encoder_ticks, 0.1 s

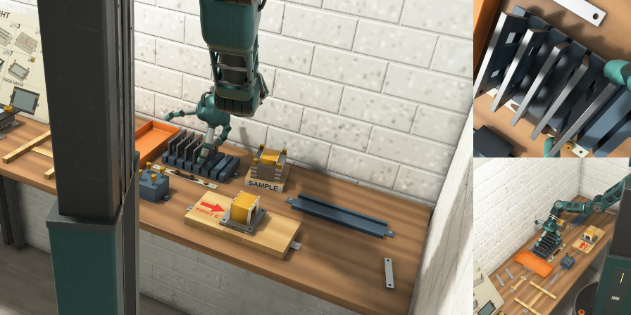R joints -80 30 46 59 -71 86, 38 491 67, -26 11 -96, 88 -39 -28, 144, tips 0 -116 131, 54 31 153, -54 31 153. Torso joints 811. Base. Camera 88 -767 794, 3 85 -52, 100 2 9
1141,2385,2575,2714,1237,3021,144,0,-116,131,54,31,153,-54,31,153,811,0,0,2048

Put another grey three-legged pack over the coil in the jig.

1143,2344,2716,2690,1182,3105,129,0,-116,132,46,27,154,-44,26,153,811,0,0,2048
